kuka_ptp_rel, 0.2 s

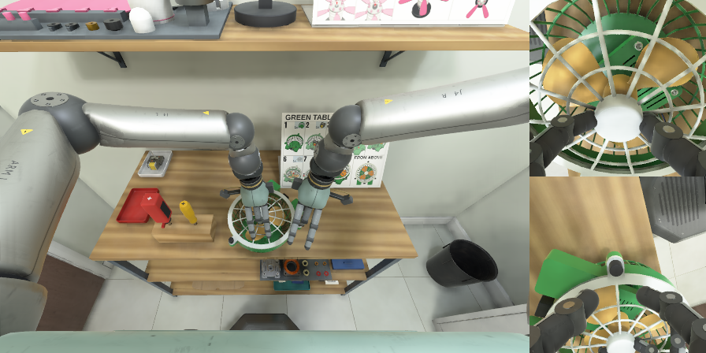R joints 111 33 -121 120 -57 10 9, 435 -111 160, -6 14 -99, -97 24 9, 30, tips 0 -25 145, 23 102 129, 0 23 147, -23 102 129. L joints 92 20 -103 104 -70 2 -6, 464 12 123, -4 -15 -99, 100 0 -4, 32, tips 0 26 144, 23 -79 145, 0 -24 146, -23 -79 145. Torso joints 773. Base. Head 0 50. Camera 133 0 695, 64 0 -77, 0 -100 0

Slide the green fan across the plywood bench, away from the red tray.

R: PTP_REL {A1 -0.26, A2 -0.28, A3 0.01, A4 -0.17, A5 0.12, A6 -0.19, A7 0.10}
R: GRIP(30.0)
L: PTP_REL {A1 0.00, A2 -0.21, A3 0.01, A4 -0.31, A5 -0.15, A6 0.31, A7 0.06}
L: GRIP(17.7)
